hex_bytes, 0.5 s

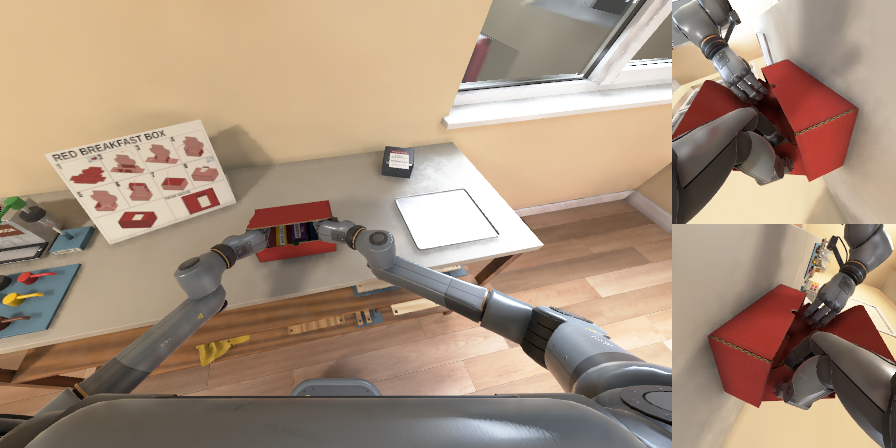R -23 565 459, -13 36 92, -99 0 -14, 2, tips 17 38 123, 24 55 124, 6 57 124, -14 66 121. L -239 565 423, -19 36 91, -98 0 -21, 0, tips 16 -38 122, 24 -53 124, 6 -55 124, -14 -59 121. Base. Head 0 52. Camera 668, 0 79 62, 100 0 0

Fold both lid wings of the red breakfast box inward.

7FA9078157A18147DFFEC7FF8217F78008008008008008008008008008128FD7C679C7ED7DDFFF8008008008008008008008008008008008008008007D4800800
